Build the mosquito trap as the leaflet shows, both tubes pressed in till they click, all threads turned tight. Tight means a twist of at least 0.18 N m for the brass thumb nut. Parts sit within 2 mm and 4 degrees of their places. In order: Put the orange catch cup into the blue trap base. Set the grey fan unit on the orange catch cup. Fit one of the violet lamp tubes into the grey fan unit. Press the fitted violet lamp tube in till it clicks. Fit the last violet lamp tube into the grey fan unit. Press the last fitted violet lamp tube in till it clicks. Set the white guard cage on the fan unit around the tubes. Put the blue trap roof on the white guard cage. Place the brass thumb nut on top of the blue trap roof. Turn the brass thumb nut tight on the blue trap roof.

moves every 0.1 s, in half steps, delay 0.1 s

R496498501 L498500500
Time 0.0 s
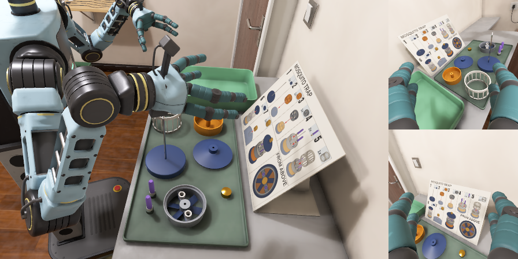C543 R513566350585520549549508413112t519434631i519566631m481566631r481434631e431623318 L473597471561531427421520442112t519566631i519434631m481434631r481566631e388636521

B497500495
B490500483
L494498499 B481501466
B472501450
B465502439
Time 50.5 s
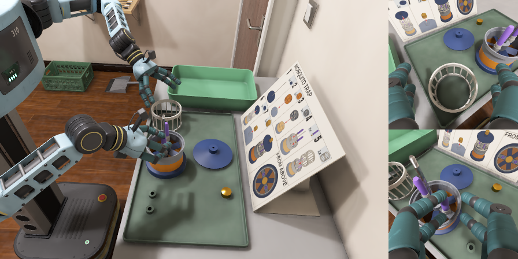C543 R482631372565561546557501418019t522484630i519519631m481518631r481481631e389618302 L478632435564561454442500419112t519570629i519431629m481431629r481569629e412585528

R506514498t494495503 L509508496
R504498499t494494503e514502510 L513516494
R504470499492502506500t494494502e521496509 L519530489
R505450494493504505500t494495501 L522540487
R517452483496508501500 L517548486
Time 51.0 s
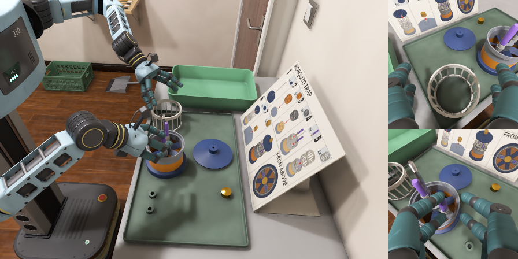C543 R483629372563564544556501417024t517479632i519519631m481518631r481481631e390618303 L481635434564562454442500419112t519570629i519431629m481431629r481569629e413586527

R530474469497512500500t501501499 L510548490
R558510461500522500500t503503499 L501540494
R588538458500528500500t503498499i500505500m500506500r500494500 L500532497t500491502i500505502m500504502r500494502
R609556460500534500500t502492499i500510500m500511500r500489500 L500522500t500486502i500511502m500510502r500488502
R618562466499536498500 Lm500510502
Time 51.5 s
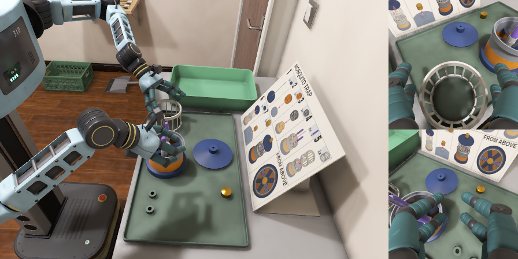C543 R494628365568564535546501411027t518478632i519521631m481521631r481479631e395617305 L483643432564562454442500419112t519565631i519433630m481432630r481567630e416590524

R621564471499538498500 Lt500495500i500507501m500507501r500493501
R620562477499538498500 L498502501t500498499i500505500m500501500r500500501
R618562481499534498500 Lt500499500i500504501m500506502r500494502
R610562486499530498500i500501500 Lt500495501i500509502m500511503r500488503
R586554491499522498500 Lt500491502i500514503m500518504r500481503
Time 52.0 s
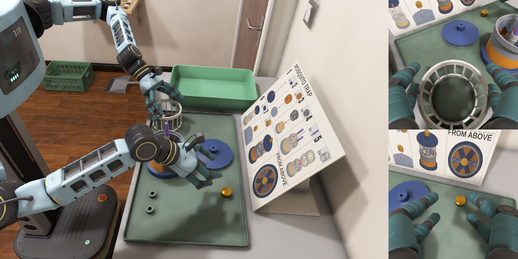C543 R519640358574564518523501403042t518471631i519529631m481529631r481470631e407621318 L483644432564562454442500419096t519556631i519444632m481438631r481562631e416591524

R560542495499514498500 Li500513502m500519503r500480503
R530526498 Lt500494501i500510501m500518503
Lr500482503
Lt500508498i500488497m500506500r500495500
Li500487497m500508500r500494500
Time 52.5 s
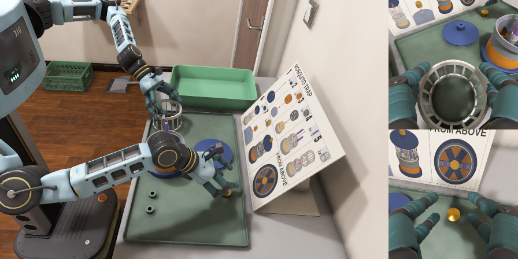C543 R529647357576564512515500401042t518471631i519529631m481529631r481470631e414620327 L483644432564562454442500419073t519547633i519458634m481439631r481560631e416591524

Lm500509500r500493500
Lm500510501r500491501
Lm500510502r500490502
L497490500m500511502r500489502
L497478500r500488502
L498450497m500512503r500487503
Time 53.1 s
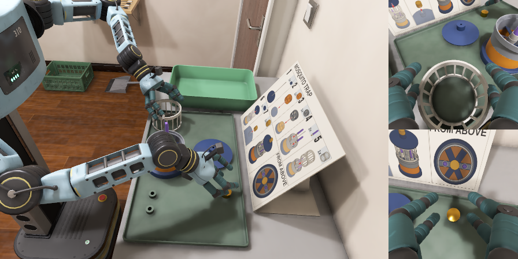C543 R529647357576564512515500401042t518471631i519529631m481529631r481470631e414620327 L483644432564562454442500419094t519555631i519445631m481440629r481561629e416591524

L499418491499502498500m500513503r500486503
L499390481499504498500m500513503r500486503
L499376471500506500500m500514503r500485503e516440491
Re503504508 L500368458500510500500m500515503r500484503e523436481
L502370447500510500500m500515503r500484503e529438472
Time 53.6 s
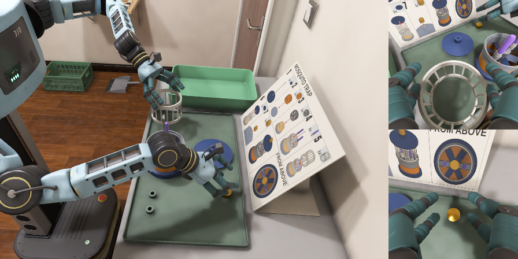C543 R529647357576564512515500401042t518471631i519529631m481529631r481470631e414620327 L483628430564561453441500419094t519555631i519445631m481441630r481559630e416584524

L502372437500510500500m500516503r500483503e536442460
L503376427500510500500m500518503r500482503e540442450
L501382418500512500500e544444440
L501388411500512500500m500520504r500480504e543446433
L503398403499510498500m500521504e546450419
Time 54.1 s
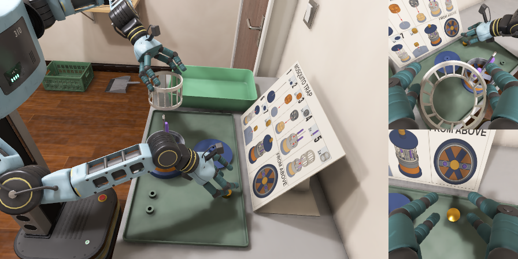C543 R529647357576564512515500401042t518471631i519529631m481529631r481470631e414620328 L484603417560562449435500424094t519555631i519445631m481440630r481560630e423572516

L505410392499510498500m500522504r500478504e546456409
L505436384499510498500m500522503r500478503e545464400
L504466380m500523503r500477503
L503496396499506498500m500524503
L502516423m500525503r500476502
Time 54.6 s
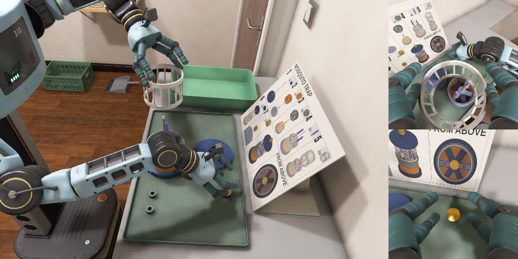C543 R529647357576564512515500401042t518471631i519529631m481529631r481470631e414620328 L485587395556562445430500428094t519555631i519445631m481440630r481559631e432562498

R498498501 L500522454m500526503r500475502
L498516480
Lm500527502r500474502
L497502500m500528502r500473502
Lm500529502r500472502
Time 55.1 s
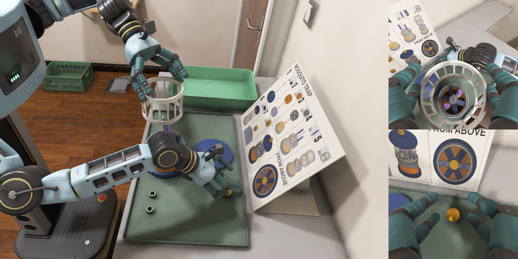C543 R529648357576564512515500401042t518471631i519529631m481529631r481470631e414620328 L485590385556561444429500429094t519555631i519445631m481440630r481559630e435563489

Lm500530502
Lr500471502
Lm500531502r500470502
L497500502m500532501r500469501
L498514501m500533501r500468501
L497532500502500499500
L499562498504500499500m500534501r500467501
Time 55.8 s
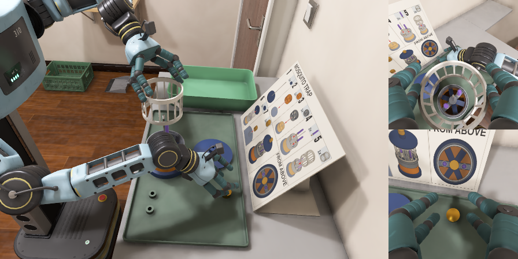C543 R529647357576564512515500401042t518471631i519529631m481529631r481470631e414620328 L485591384556561444429500429094t519555631i519445631m481441630r481560630e435563489

L499588498504502499500m500535501r500466501
L499602498504500499500r500465501
L499606498m500536500r500464501
L497596500502500499500m500537500r500463501
L496582501
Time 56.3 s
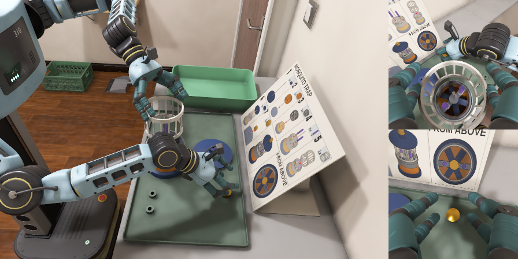C543 R529648357576564512515500401042t518471631i519529631m481529631r481470631e414620328 L486607384556562445429502430094t519555631i519445631m481441630r481560630e436570488

L496560501m500538500r500462501
L497542502r500461501
L497530502m500539500r500460501
L498522501e500506500
L498516501m500540500r500459500
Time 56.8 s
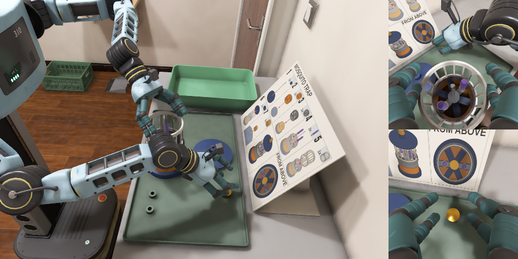C543 R529647357576564512515500401042t518471631i519529631m481529631r481470631e414620328 L486620384556562446429503430094t519555631i519445631m481441630r481560630e437577488

Lt500506500i500494500m500535503r500463503
L497500502t500515498i500485498m500525507r500474507
L497498502m500523507r500476508
Lm500521507r500479507
Lt500503499m500520505r500481505
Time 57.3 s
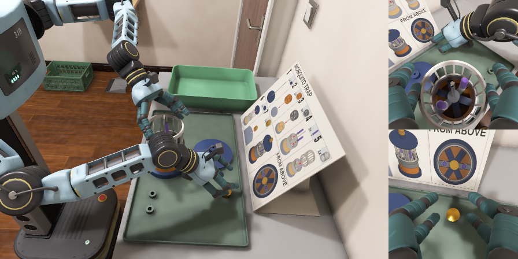C543 R529647357576564512515500401042t518471631i519529631m481529631r481470631e414621328 L485621384556562446429503430112t519568630i519433630m481440632r481559633e437577488

L500502500m500518504r500483504
Lm500516504r500485504
Lm500514503r500487503
Lm500512503r500488503
Lm500511502r500490502
Lm500509502r500492501
Lm500507502r500494501
Lm500505501r500496500
Lm500503501r500498500
Lm500502500r500500499
Lm500500499r500501499
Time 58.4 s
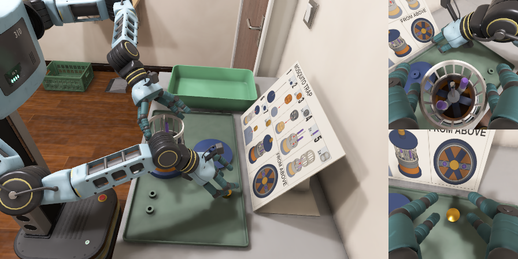C543 R529647357576564512515500401042t518471631i519529631m481529631r481470631e414621328 L486621384556562446429503430112t519571629i519430629m481438632r481562632e437577488

Lm500499499r500502499
Lm500497499r500504499
Lm500496499r500505499
Lm500495498r500506498
Lm500495498
Lm500496498
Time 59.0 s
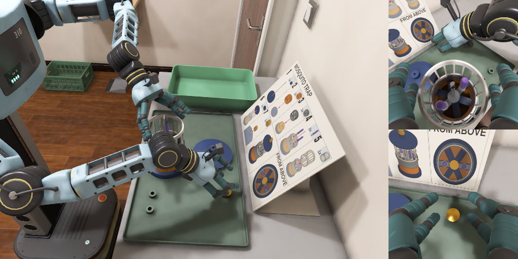C543 R529647357576564512515500401042t518471631i519529631m481529631r481470631e414621328 L486622384556562446429503430112t519571629i519430629m481434631r481568630e437577488

Lm500497499r500502499
hold
hold
L490490510
L483478517
L481454528
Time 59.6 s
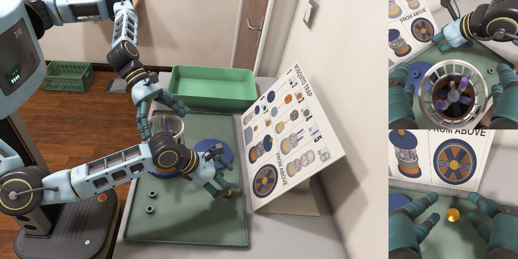C543 R529648357576564512515500401042t518471631i519529631m481529631r481470631e414621328 L485621384556562446429503430112t519571629i519430629m481429629r481570629e437577488

L489430537500498500500
L512408538500496500500
L537394535500494500500
L561390531500494500500
L577396527498492501500t500493502i500507502m500507502r500494502
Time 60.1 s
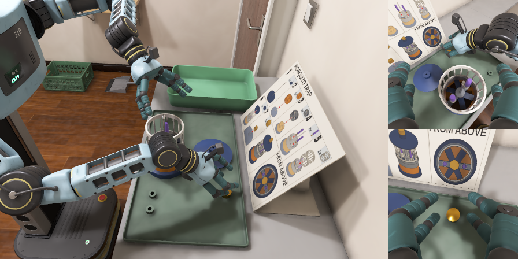C543 R529647357576564512515500401042t518471631i519529631m481529631r481470631e414621328 L487606391557562447431503428112t519571629i519430629m481429629r481570629e435570494

L593414528498492501500t500487502i500513502m500513502r500488502
L602438527497492500500t500489502m500512502r500489502
L604482527499490498500t500486501i500514501m500513501r500487501
L598526524499490498500t500487500i500512500m500513500r500487500e515520465
L581574521499490498500t500488500i500512500m500512500r500487500e515536472
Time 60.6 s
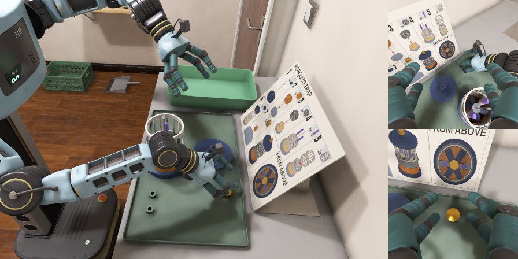C543 R529647357576564512515500401042t518471631i519529631m481529631r481470631e414621328 L507593395559562449434501424094t519555631i519445631m481444631r481557631e435566490

L563606517497490500500t500489500i500512500m500512500r500488500
L542626512499490498500t500488500i500512500m500512500r500487500
L529634509499490498500t500488500i500512500m500512500r500487500
L517638507499490498500t500488500i500512500m500512500r500488500
L510640503497490500500t500495500i500510500m500511500r500490500
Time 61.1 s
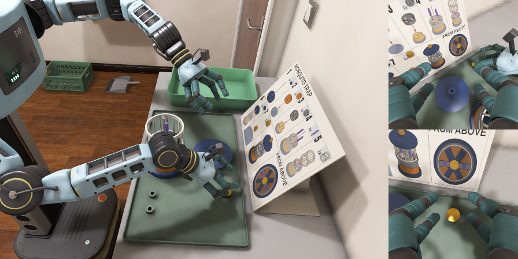C543 R529648357576564512515500401042t518471631i519529631m481529631r481470631e414620328 L519614398563562453440501420058t519536631i519462631m481461631r481538631e437575485

L506636501t500495500i500505500m500505500r500495500
L504626499500494500500t500499500i500501500m500501500r500499500
L503600498t500495499i500506499m500505499r500494499
L502570496t500499500i500501500m500501500r500499500
L500540497t500496499i500507499m500507499r500494499
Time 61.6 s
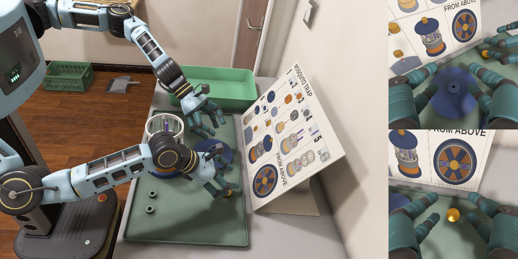C543 R529648357576564512515500401042t518471631i519529631m481529631r481470631e414620328 L521639398565562456444500417043t519529631i519470631m481470631r481530631e438588481

Lt500501500i500499500m500500501r500500501
Li500499500
Lm500498500
Lr500501500
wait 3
L497496502
hold
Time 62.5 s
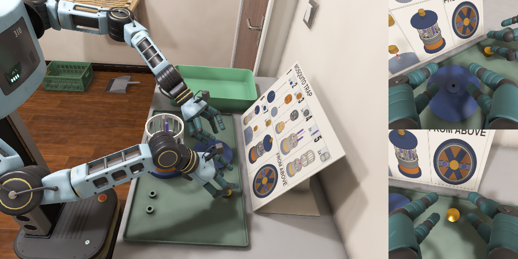C543 R529647357576564512515500401042t518471631i519529631m481529631r481470631e414620328 L521643397565562456444500417043t519529631i519470631m481470631r481530631e438591480

hold
hold
L500506500
L502514496
L507528493
L512538489
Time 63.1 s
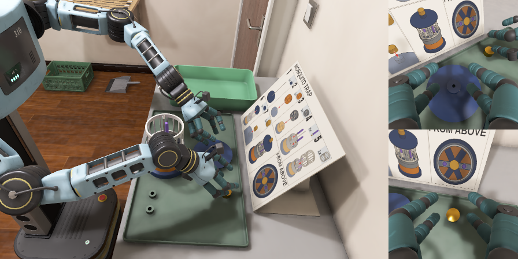C543 R529647357576564512515500401042t518471631i519529631m481529631r481470631e414620328 L522644397565562456444500417043t519529631i519470631m481470631r481530631e438591479

L512548489
L507550493
L503542498
L500532500t500495500i500505500m500506500r500494500
L498518501t500489500i500512500m500512500r500488500
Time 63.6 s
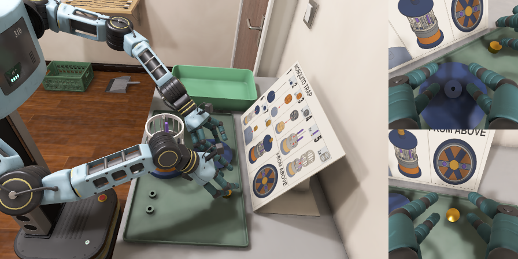C543 R529648357576564512515500401042t518471631i519529631m481529631r481470631e414620328 L524653395565562456444500417043t519529631i519470631m481471631r481530631e437596473

L496510501t500489500r500488500
Lt500495500i500505500m500505500r500495500
Lt500498499i500504498m500505498r500495498
L497500502t500496498i500508497m500511496r500489496
Lt500493497i500513495m500516494r500484494
hold
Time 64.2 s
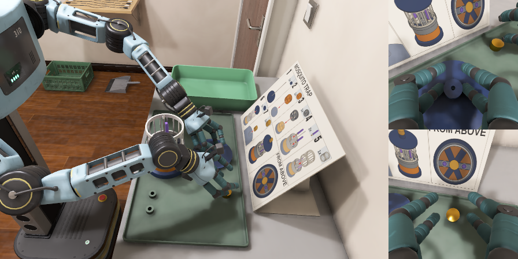C543 R529648357576564512515500401042t518471631i519529631m481529631r481470631e414620328 L524655395565562456444500417019t519518630i519483630m481479631r481521631e437597472

hold
Li500502499
hold
hold
L497484502
L497464502
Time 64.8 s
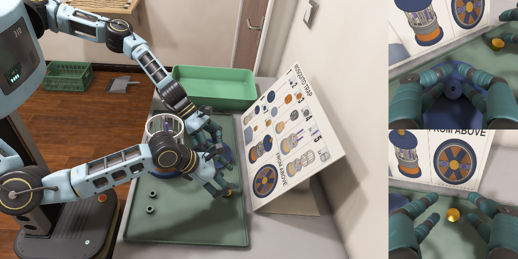C543 R529648357576564512515500401042t518471631i519529631m481529631r481470631e414620328 L524655395565562456444500417003t519512628i519493626m481480630r481520631e437597472

L500430500500502500500
L502398496500504500500
L505374494500506500500
L505362494500508500500
L499356488500510500500e505430507
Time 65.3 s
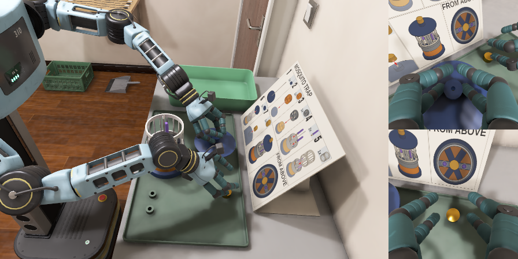C543 R529648357576564512515500401042t518471631i519529631m481529631r481470631e414620328 L525639394564562455442500418004t519512628i519493626m481480630r481520631e438590474

L490356485500512500500
L470360482500512500500
L451366478499512498500
L425382477499512498500
L402400476498512501500
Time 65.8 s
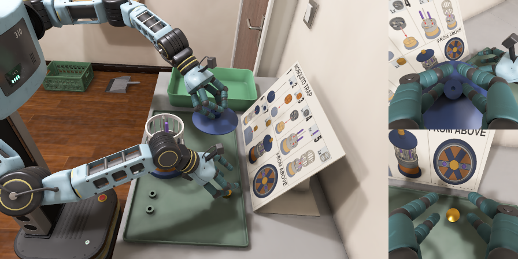C543 R529648357576564512515500401042t518471631i519529631m481529631r481470631e414621328 L521611391560562450436500423004t519512628i519493626m481480630r481520631e439576477

L384426477498512501500
L370448479500512500500
L366474479500510500500
L370494481501508502500
L394510484
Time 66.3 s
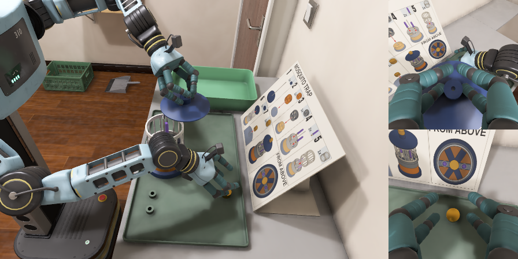C543 R529647357576564512515500401042t518471631i519529631m481529631r481470631e414621328 L497598386557561445430500428004t519512628i519493626m481480630r481520631e436567486

L423516488
L457516494
hold
hold
hold
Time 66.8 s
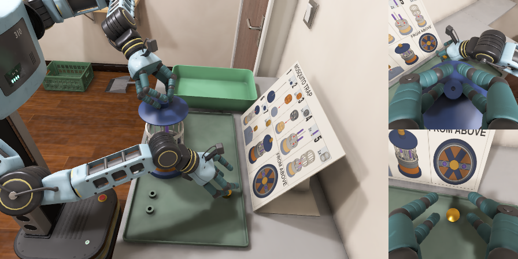C543 R529648357576564512515500401042t518471631i519529631m481529631r481470631e414621328 L485601385556562445429500429004t519512628i519493626m481480630r481520631e435566489

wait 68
L497500500
L496502498
L498508497
L497514500
L498520501
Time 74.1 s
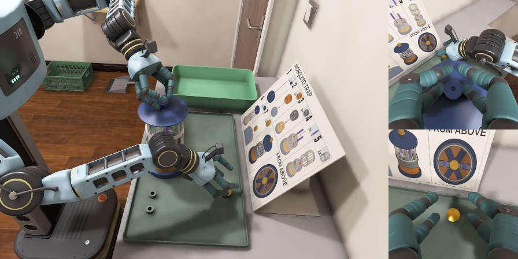C543 R529647357576564512515500401042t518471631i519529631m481529631r481470631e414621328 L485601384555562445429500429004t519512628i519493626m481480630r481520631e435566489

L497524502
L497528502
L496534501
L498542501
L498548501
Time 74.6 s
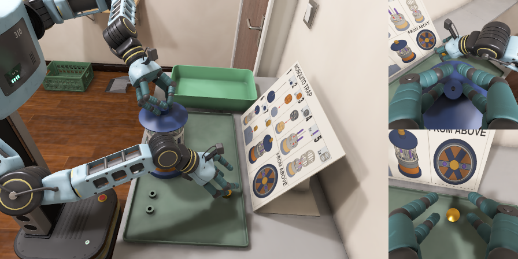C543 R529647357576564512515500401042t518471631i519529631m481529631r481470631e414621328 L485607384555562445429500429004t519512628i519493626m481480630r481520631e436569489

L498542501e504520499
L497532502e503514498
L496518501e502506499
Le500500500
Lt500504501i500494502m500509497r500491497
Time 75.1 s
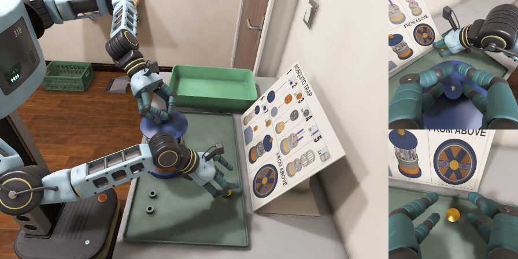C543 R529648357576564512515500401042t518471631i519529631m481529631r481470631e414620328 L485614384555562444429500429004t519512628i519493626m481480630r481520631e437573489

L497498502t500512503i500485505m500498500r500502500
Lt500517504i500478505m500491501r500510501
Lt500514502m500490500r500511500
L498498501m500491500
Lm500496500r500504500
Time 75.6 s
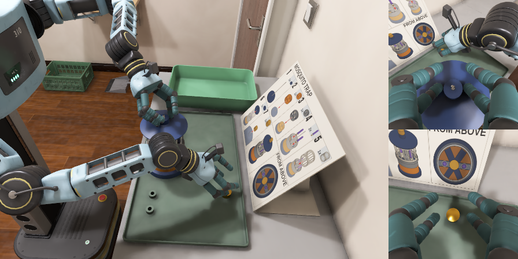C543 R529648357576564512515500401042t518471631i519529631m481529631r481470631e414620328 L485615384555562445429500429036t519527631i519475631m481473631r481527631e437572489

hold
hold
R501504502 L490488510i500499500
R505512504 L476478522499502498500
R512526504 L456464545495502496500
R516538506 L437460566491504491500
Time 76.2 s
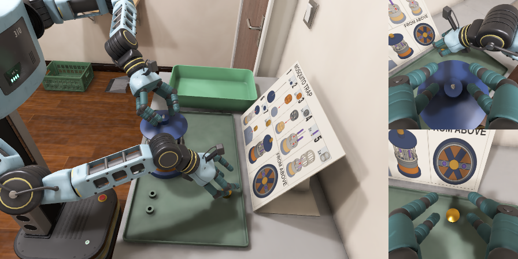C543 R530648357576564512515500401042t518471631i519529631m481529631r481470631e414620328 L484613385555562444429500429044t519530631i519470631m481469631r481531631e436571490

R513546505 L428482582485508486500
R511548505 L425516589479512481500t500506500i500494500m500494500r500506500
R505540504 L435562582473514480500t500518500i500482500m500482500r500518500
R501530502t500506500i500494500m500494500r500506500 L447594567472514478500t500528500i500471500m500471500r500529500e428626597
R498518501t500512500i500488500m500488500r500512500 L462600546475514481500t500533498i500465497m500466497r500535497e422658569
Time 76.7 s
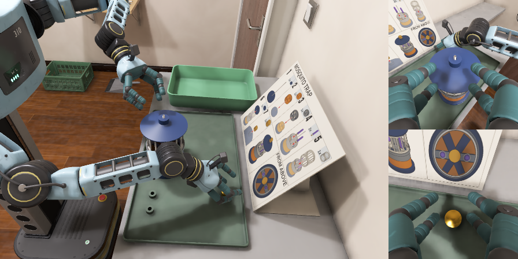C543 R533657357576564512515500401042t518471631i519529631m481529631r481470631e416621332 L472612400558550435425500433056t519537631i519464631m481464631r481536631e428577511

R497510500t500512500i500488500m500488500r500512500 L473590528481512484500t500524497i500472496m500473496r500527496e412680542
R497504500t500502499i500495499m500495499r500505499 L486580522485508486500t500515496e401682518
Rt500503498i500492497m500491497r500509497 L493576522486506488500e396664502
Rt500506497i500488495m500486495r500515495 L501588516485506486500e395646486
Rt500508497i500487495m500484494r500516494 L507606510481506484500e402626471
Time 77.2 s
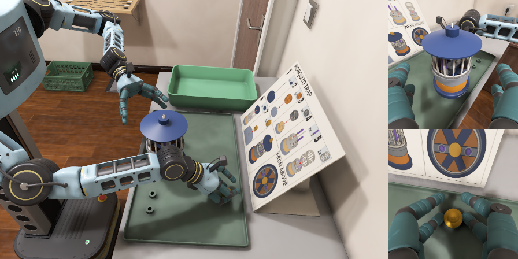C543 R533660358576564512515500401021t518481630i519518630m481521631r481479631e416621333 L467629406556534424420499440112t519571628i519429628m481429628r481571628e411610520

L512602499484504484500e426598461
L515580490488502489500e455568461
Rt500501500i500499500 L511548488e480540468
hold
L502508496499500498500
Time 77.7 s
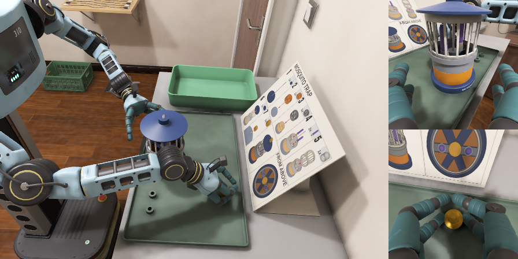C543 R533660358576564512515500401001t518488627i519506626m481520631r481480630e416621333 L470646406555522420418500443112t519572627i519428628m481429628r481572628e397629514

L499502498
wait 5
L499498498
hold
hold
hold
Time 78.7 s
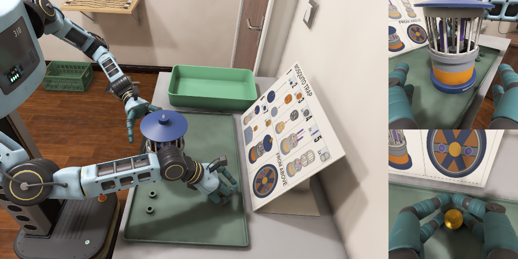C543 R533660358576564512515500401001t518489627i519506626m481520631r481480630e416621333 L470647405556521420418500443112t519572627i519428628m481429628r481572628e397630513

R497484500
R496464501
R491428504500496500500
R484398509500490500500
R471376515500482500500
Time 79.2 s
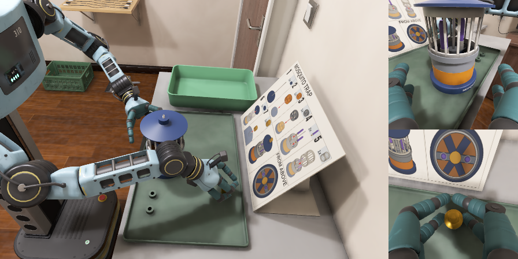C543 R532653358576564512516500401001t518489627i519506626m481520631r481480630e416620332 L470647405556521420418500443112t519572627i519428628m481429628r481572628e397630513

R460366523500476500500e499476464
R447366529500472500500
R436368535500470500500
R427376542500468500500
R418382547500468500500
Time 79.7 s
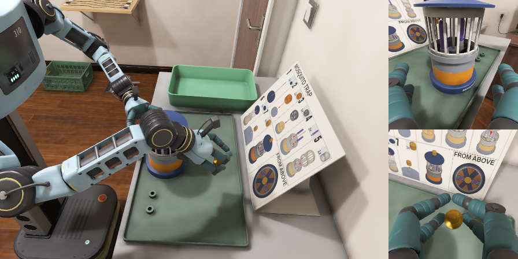C543 R523627363573564524532500405001t518489627i519506626m481520631r481480630e415616324 L470647405556521420418500443112t519572627i519428628m481429628r481572628e397630513

R410392553500468500500
R403400556501468502500
R396416561501468502500e496488483 L498500501
R388432564501468502500e494496487
R385454566500472500500
